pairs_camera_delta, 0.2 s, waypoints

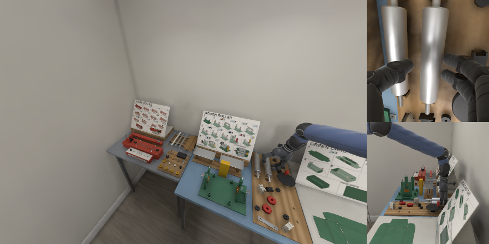R 630 313 902, -22 75 62, 89 42 -19, 48, tips 0 -36 177, 15 34 178, -15 34 178. Base. Camera 828, -1 -83 -56

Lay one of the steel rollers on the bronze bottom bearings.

position x=+0 y=+15 z=+9 rotation rx=+0.1 ry=+0.1 rz=+0.0 grip=+1 thumb thumb_x=+0 thumb_y=-1 thumb_z=+0 index index_x=+0 index_y=+0 index_z=+0 middle middle_x=+0 middle_y=+0 middle_z=+0 | base forward=+0 left=+0 turn_left=+0.0
